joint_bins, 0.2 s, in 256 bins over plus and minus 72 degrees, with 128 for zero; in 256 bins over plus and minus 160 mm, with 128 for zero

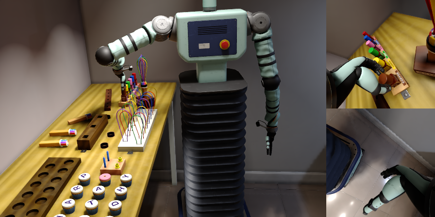R joints -10 13 -1 42 35 -49 16, 55 -335 555, -67 24 -70, 64 -27 -72, 81, tips 13 -10 103, 18 89 104, 3 90 105. L joints -36 66 11 115 74 -58 27, 246 484 923, -20 0 -98, -98 -1 20, 35, tips 12 -15 105, 20 -63 105, 5 -64 105. Torso joints 374. Base. Camera -1761 231 1588, 93 1 -37, -1 -100 -6

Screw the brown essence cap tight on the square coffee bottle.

128 128 128 128 128 128 128 255 128 128 128 128 128 128 128 128 128 128 128 128 128 128 128 127 108 128 127 128 128 128 128 128 129 128 128 128 128 128
